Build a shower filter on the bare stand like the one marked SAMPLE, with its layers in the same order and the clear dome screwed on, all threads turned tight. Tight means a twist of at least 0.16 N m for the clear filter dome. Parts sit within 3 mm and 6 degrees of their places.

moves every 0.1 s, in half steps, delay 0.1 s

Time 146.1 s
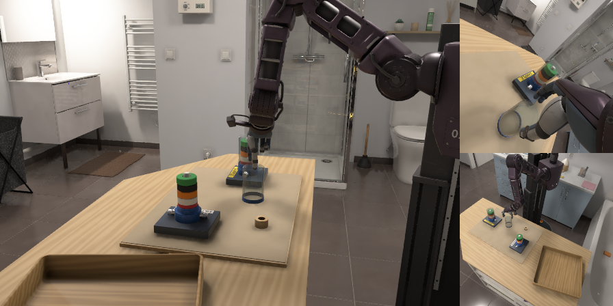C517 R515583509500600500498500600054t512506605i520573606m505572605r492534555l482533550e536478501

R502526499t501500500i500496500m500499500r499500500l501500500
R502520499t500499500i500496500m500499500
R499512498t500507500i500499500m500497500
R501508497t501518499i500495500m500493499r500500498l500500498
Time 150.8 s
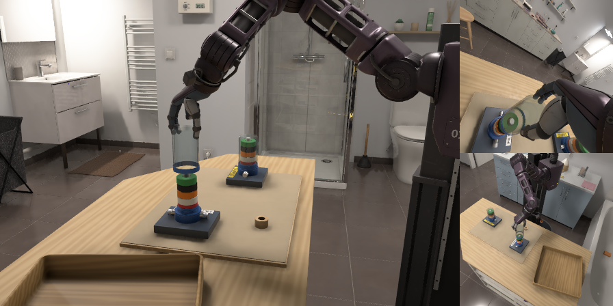C517 R474552469500600500427500568053t513507604i520572605m505572605r492535548l482534543e535474494

R503508501
R502508499
R502510499
R502510499
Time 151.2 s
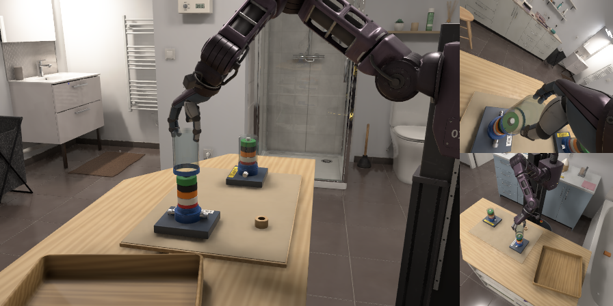C517 R474554469500600500427500568053t513507604i520572605m505572605r492535548l482534543e535475494

R502510499
R502510499
R502510499
R502508499
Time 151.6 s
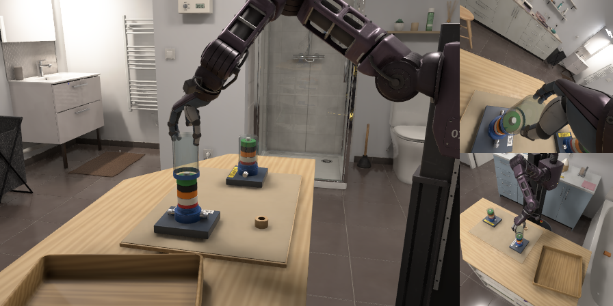C517 R474556469500600500427500568053t513507604i520572605m505572605r492535548l482534543e534476494

R503506497
R503504497
hold
hold
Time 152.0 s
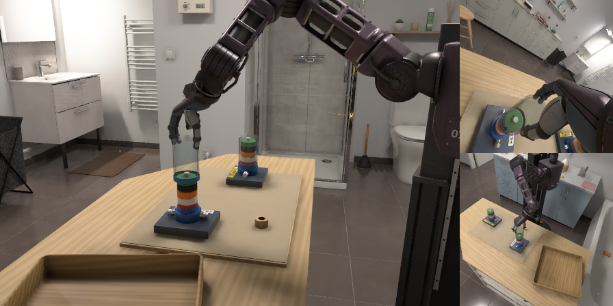C517 R474557469500600500427500568053t513507604i520572605m505572605r492535548l482534543e533476493

hold
R503518501
R503538501
R502552499
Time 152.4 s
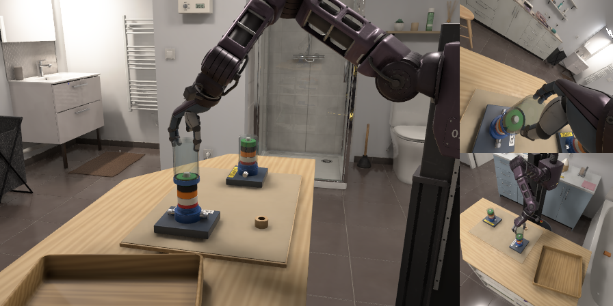C517 R475563469500600500427500568053t513507604i520572605m505572605r492535548l482534543e532478493

R502552499
R504546499
R504538499e484522491
R502528499
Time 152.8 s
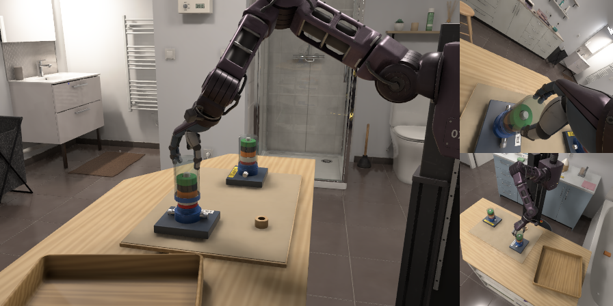C517 R475571469500600500427500568053t513507604i520572605m505572605r492535548l482534543e528484492

R502520499
R502510499
hold
hold
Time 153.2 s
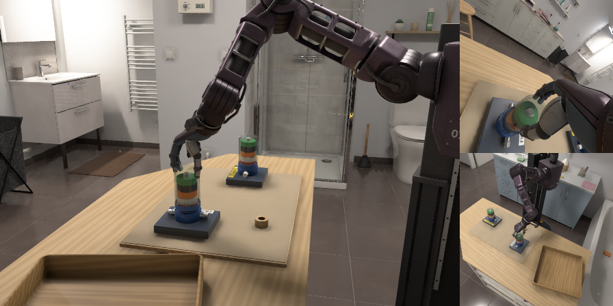C517 R475574469500600500427500568053t513507604i520572605m505571605r492535548l482534543e527485491

R503500501500520500500
R502500499500546500500
R503500501500576500500e481506434
R503500501500596500500e481500400
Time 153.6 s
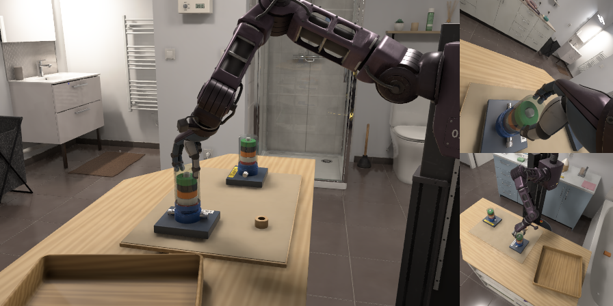C517 R475574469500600500458500591053t513506604i520571605m506570605r492535548l482534543e524487485

R504500499502608499500e480512392
R502500499502606499500e481530411
R502500499500588500500e485534433
R502500499500564500500
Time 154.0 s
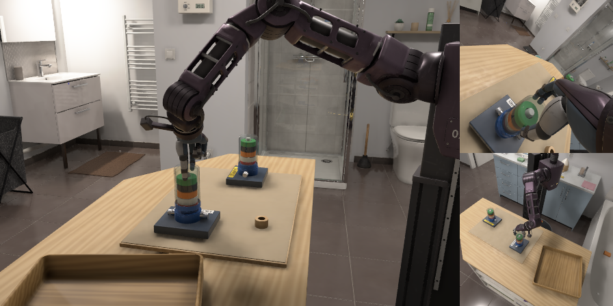C517 R475574469500600500524500597053t512506604i520571605m505571605r492535548l482534543e521490467

R502498499500536500500
hold
hold
Rt502519498i499492499m500491498r500501499l500501500
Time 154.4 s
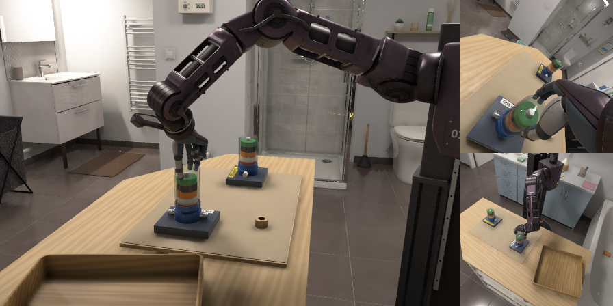C517 R475574469501600500534500594054t512505604i520572605m505572605r492536547l482535543e520493465

R503500501t501506500i499497500m500497500r500501500
Rt500499500i500501500m500501500r500499500l500499500
Rt500497500i500503500m500503500r500499500l500499500
Rt500495500i500505500m500505500
Rt500490500i500511500m500511500r500499503l500500502
Rt500492500i500508500m500508500l501499503
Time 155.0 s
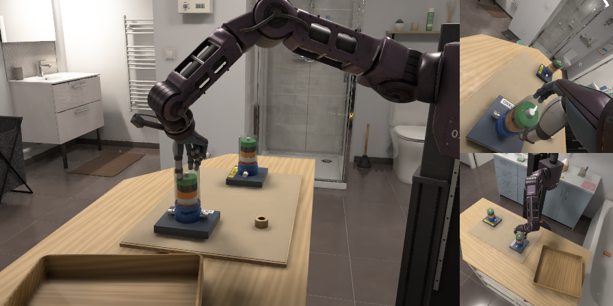C517 R475574469501600500534500594066t512499604i520578605m505577606r492535548l481534543e520493465

R504498499501498502500t501497500i500504500r499501504l501499505
R504498499497488503500r500500505
R502498499493476503500
R503500501486460503500r500499503l500500501e512470525
